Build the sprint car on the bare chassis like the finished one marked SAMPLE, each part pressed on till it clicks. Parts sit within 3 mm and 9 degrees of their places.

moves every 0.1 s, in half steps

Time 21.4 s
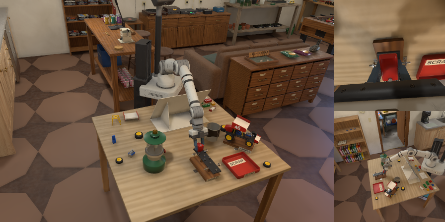C533 R561767554514594469591501542035e532675655

R503532494498500500500
R503540494
R503542494
R503538494
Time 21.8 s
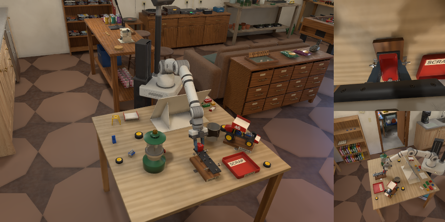C533 R561767554514594468591501542035e532676655

R501526496500500500500
R502512498
R502510498
R502508498
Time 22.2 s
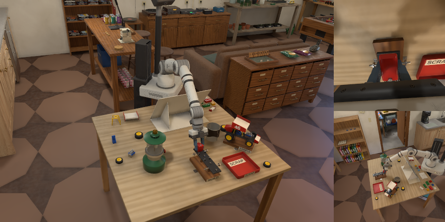C533 R561767554514594468591501542035e532675656

hold
hold
R500502500
R500496500
R500494500
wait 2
R500488500
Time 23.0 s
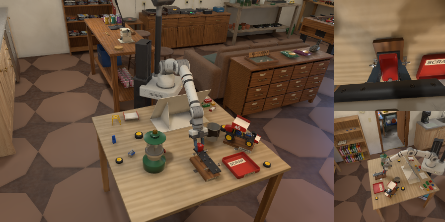C533 R561767554514594468591501542035e531675656

R500484500
hold
R500488500
R500494500502500502500
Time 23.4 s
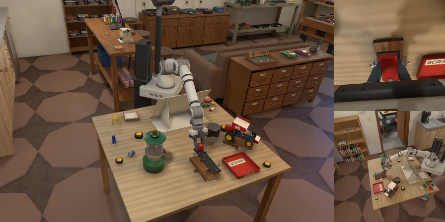C533 R561767554514594468591501542035e531675656

R500500500
hold
hold
R502512498500500500500
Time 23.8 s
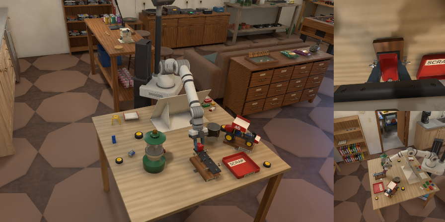C533 R561767554514594469591501542035e532675656

R501522496
R503532494498500500500
R503540494
R503542492
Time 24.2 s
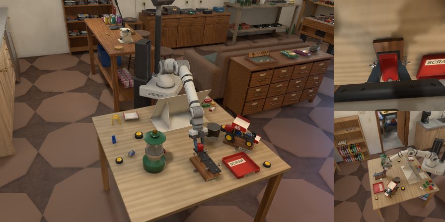C533 R561767554514594468591501542035e532676655

R503538494
R501526496
R502512498500500500500
R502508498
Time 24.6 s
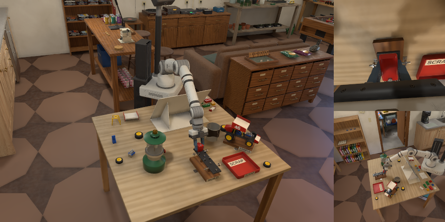C533 R561767554514594468591501542035e532675655

hold
hold
R500502500
R500496500
R500494500
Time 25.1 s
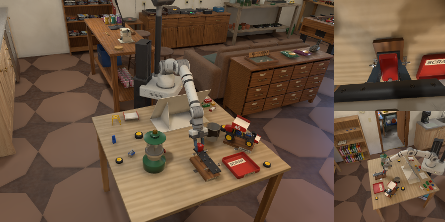C533 R561767554514594468591501542035e531675656

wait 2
R500488500
R500484500
hold
R500488502502500502500
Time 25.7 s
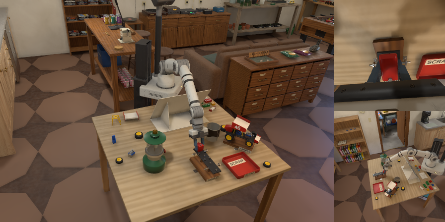C533 R561766554514594468591501542035e531674656

R500496502
R500518502
R500516500
hold
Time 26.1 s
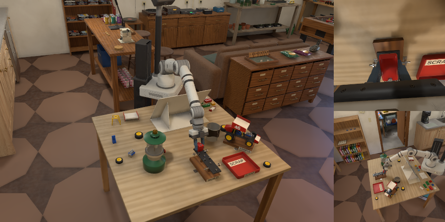C533 R561767554513594469591501542035e532675656

hold
hold
R500512498500500500500
R501522496
R503532495500500500500
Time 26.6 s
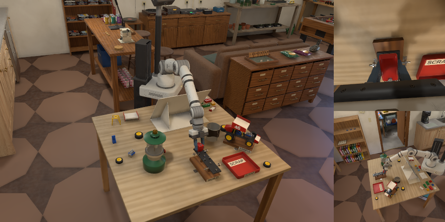C533 R561767554514594469591501542035e532676655

R503538494500500500500
R503540494
R503536494
R503524495
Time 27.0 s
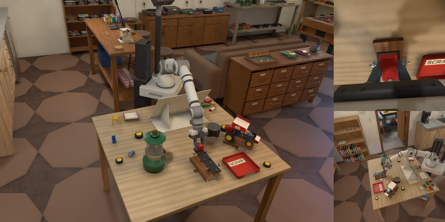C533 R561767554514594468591501543035e532676655

R502510498
R502506498
hold
hold
R502500500
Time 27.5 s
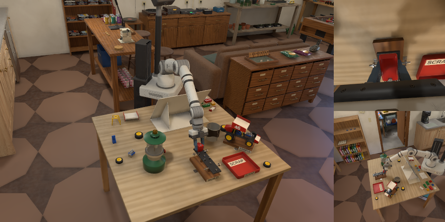C533 R561767554514594468591501542035e532675656

R500496500500500500500
R500494500
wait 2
R500496500500500500510
R500498500
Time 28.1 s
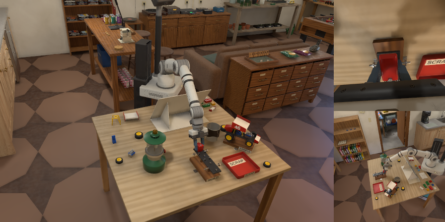C533 R561767554514594468591501543035e531675656

hold
R500498500
hold
hold
hold
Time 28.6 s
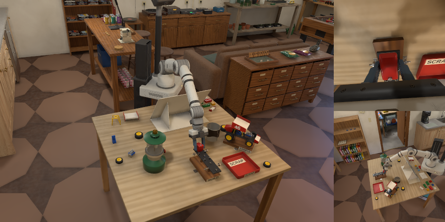C533 R561767554514594468591501543045e531675656

hold
hold
hold
R500502500
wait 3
R500488500
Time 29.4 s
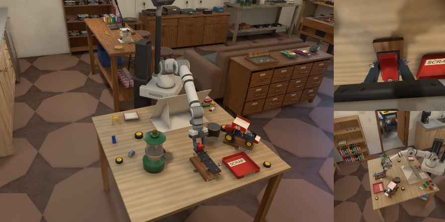C533 R561767554514594468591501543045e532675656

R500474500500500500525
R500450500
R501436504498500498500
R512436516492502489500
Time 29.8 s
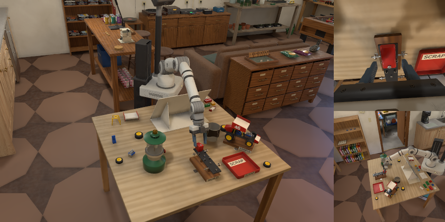C533 R562757555515593467591500542064e531670658

R527448535487504478500
R544462558484506470500
R559474579486506470500
R569482587487508476500
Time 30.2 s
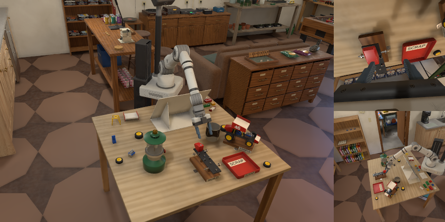C533 R572750567531585457591487539070e530654668

R571486587487510480500
R569490587488514486500
R567494590489516491500
R565496592487516496500
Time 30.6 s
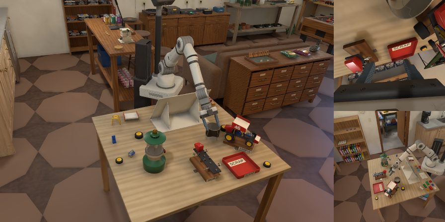C533 R586748585533577446593482532070e536643680

R561498592486518500500
R559496591484518500500
R563494588484518500500
R566492586484518500500
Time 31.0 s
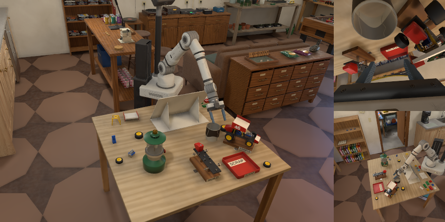C533 R599746604525570433597485521070e545637692

R564496586486520502500
R561506588488522504500
R553522592493524507500
R543542591495526511500
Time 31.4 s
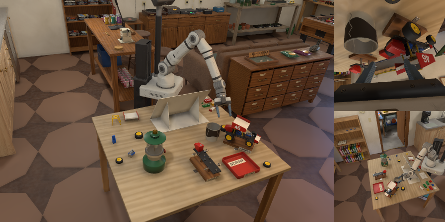C533 R611749622512565425599490506070e557638702

R534558584493526511500
R526576573491524511500
R520586560489522510500
R516588540489520510500
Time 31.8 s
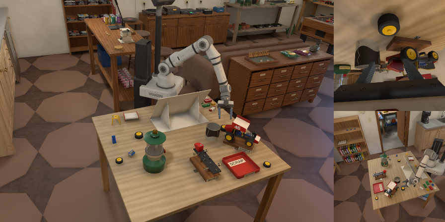C533 R616765636494560421599497490070e574649707

R513580524489516508500
R508560511491512505500
R505538503494508503500
R502516500
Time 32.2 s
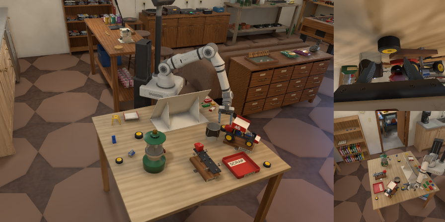C533 R618776638485556418598500482070e585662707

hold
hold
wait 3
R500498498
hold
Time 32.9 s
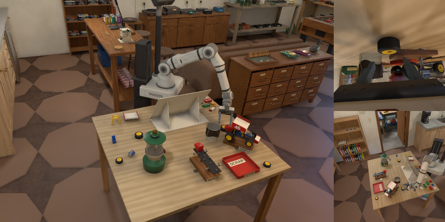C533 R618776638485556418598500482070e585663707

hold
hold
R500512500
R502526500
R502542500
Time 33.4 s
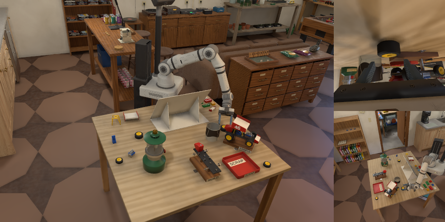C533 R618779638485556418598500482070e586664707

R502550500
R500542500
R500528500
R500512500
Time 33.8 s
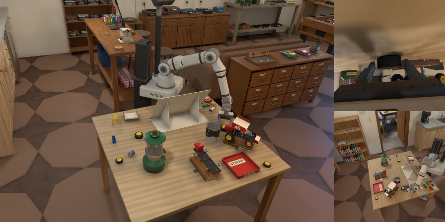C533 R619787638485556418598500482070e589671705

hold
R500500500
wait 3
R500498500500500500460
R500498500500500500460
